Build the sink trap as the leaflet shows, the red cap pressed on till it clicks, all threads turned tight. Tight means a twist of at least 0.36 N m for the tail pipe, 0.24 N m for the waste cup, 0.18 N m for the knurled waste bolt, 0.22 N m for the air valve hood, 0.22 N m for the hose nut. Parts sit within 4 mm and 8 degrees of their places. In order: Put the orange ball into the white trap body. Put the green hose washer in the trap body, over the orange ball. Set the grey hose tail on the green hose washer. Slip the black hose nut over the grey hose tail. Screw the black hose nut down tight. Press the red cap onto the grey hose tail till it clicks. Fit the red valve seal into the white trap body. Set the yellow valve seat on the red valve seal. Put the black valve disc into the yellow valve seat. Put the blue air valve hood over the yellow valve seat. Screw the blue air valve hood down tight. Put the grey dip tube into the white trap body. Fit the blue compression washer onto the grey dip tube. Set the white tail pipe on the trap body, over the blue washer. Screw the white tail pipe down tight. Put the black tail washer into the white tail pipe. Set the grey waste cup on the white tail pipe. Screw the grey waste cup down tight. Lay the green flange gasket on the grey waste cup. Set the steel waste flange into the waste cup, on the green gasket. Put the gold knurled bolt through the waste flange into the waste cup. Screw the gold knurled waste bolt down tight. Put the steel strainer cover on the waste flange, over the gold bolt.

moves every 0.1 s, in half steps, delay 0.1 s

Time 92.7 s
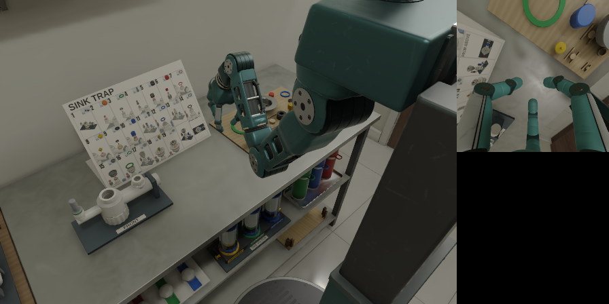C542 R494659461500600499566500425043t500471652i526515652m474515652e524646403

R582528570501528498500
R580530569503528499500
R579530571503526499500
R579530571502524501500
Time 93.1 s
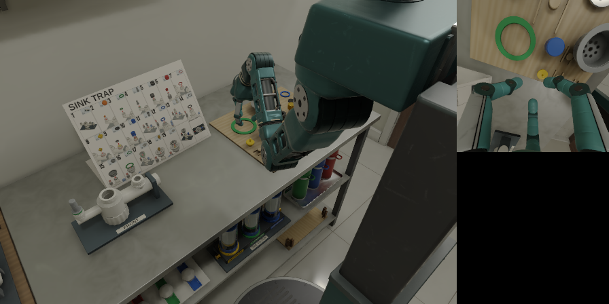C542 R512665476500600499549499413043t500471652i526515652m474515652e531644407

R579530571502522501500
R577530572503522499500
R576530574501520498500
R571528570501518498500
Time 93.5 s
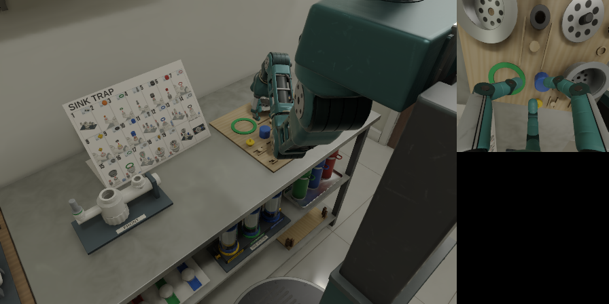C542 R529672491500600499533499406043t500471652i526515652m474515652e538640414

R565526564503514499500
R555524556503512499500
R545520547502510501500
R529516533
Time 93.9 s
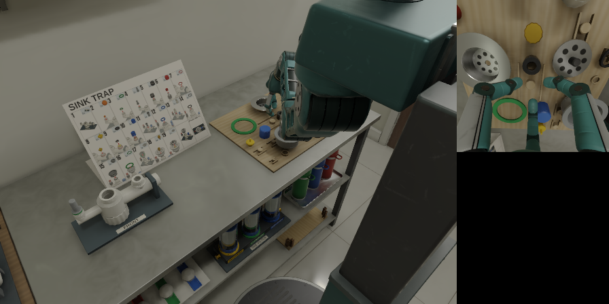C542 R544678505500600499522499402043t500471652i526515652m474515652e544631423

R517514518503502499500
R506508508
R501502503
hold
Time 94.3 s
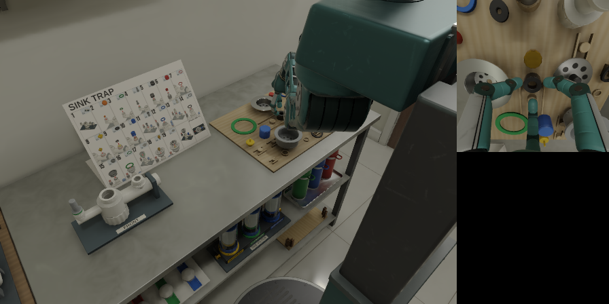C542 R548681510500600500519499402043t500471652i526515652m474515652e546627427

hold
hold
R498506499499502502500
R497512497
R499514497
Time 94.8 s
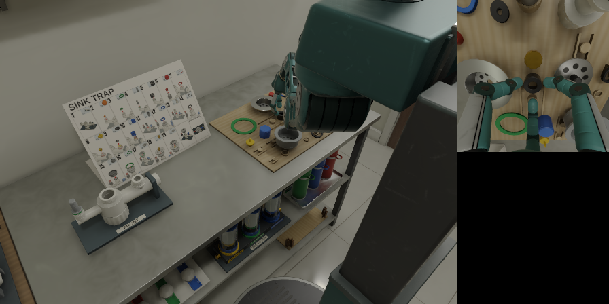C542 R548682510500600500519500402043t500471652i526515652m474515652e546627427

R498514499
R500514500
R500512500
R500510500
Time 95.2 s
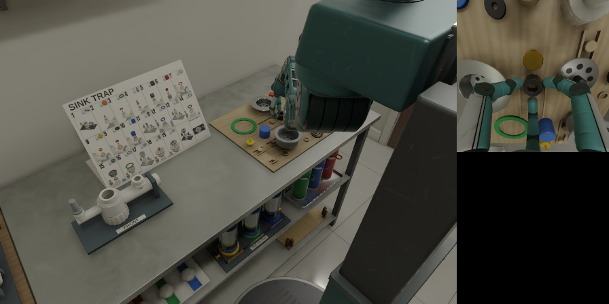C542 R548685510500600500519500402043t500471652i526515652m474515652e546628427

R500506500
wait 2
Rt500502500i498499500m502499500
Rt500504500i496498500m504498500
Rt500504500
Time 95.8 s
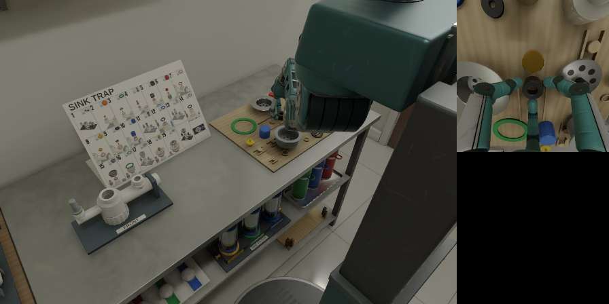C542 R548686510500600500519500402042t500471652i526515652m474515652e546628427

Rt500504500i496498500m504498500
Rt500504500i496498500m504498500
Rt500499500i499500500m501499500
Rt500503499i496498498m504498498
Rt500506497i492495496m508495496
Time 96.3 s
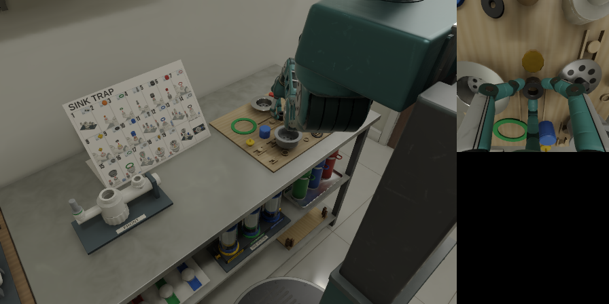C542 R548686510500600500519500402034t500475653i522513653m478513653e546628427

Rt500509496i489493495m511494495
hold
hold
R498490499
